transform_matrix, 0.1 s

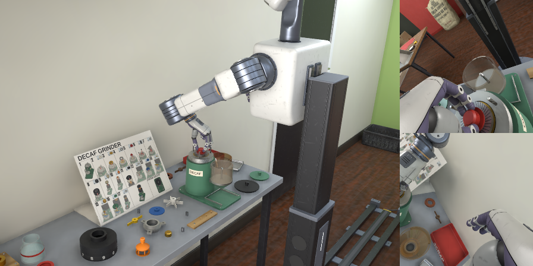R 451 -300 396, 0 0 -100, 87 50 0, 96, tips 15 -12 123, 21 106 124, 4 106 125, -13 107 122, -28 104 102. L 451 -26 220, 1 -1 -100, 93 38 0, 19, tips 15 -30 125, 24 -64 125, 6 -64 125, -10 -42 56, -22 -42 51. Base. Camera -642 1353 961, 58 -73 -36, -77 -63 3
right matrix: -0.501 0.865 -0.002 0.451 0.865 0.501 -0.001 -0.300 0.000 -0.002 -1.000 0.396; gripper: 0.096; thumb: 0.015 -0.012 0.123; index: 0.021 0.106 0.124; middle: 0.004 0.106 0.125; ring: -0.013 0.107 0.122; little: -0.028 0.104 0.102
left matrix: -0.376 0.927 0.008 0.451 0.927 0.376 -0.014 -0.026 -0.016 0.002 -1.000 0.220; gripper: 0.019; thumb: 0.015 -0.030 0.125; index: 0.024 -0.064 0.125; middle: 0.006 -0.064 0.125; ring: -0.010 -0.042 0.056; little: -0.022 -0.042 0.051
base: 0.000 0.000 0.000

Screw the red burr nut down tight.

right matrix: -0.501 0.865 -0.001 0.450 0.865 0.501 0.001 -0.300 0.001 0.000 -1.000 0.396
left matrix: 0.180 0.984 0.001 0.449 0.984 -0.180 -0.008 -0.027 -0.007 0.002 -1.000 0.220; gripper: 0.004; thumb: 0.015 -0.048 0.119; index: 0.022 -0.056 0.122; middle: 0.006 -0.056 0.122; ring: -0.011 -0.043 0.056; little: -0.021 -0.041 0.051
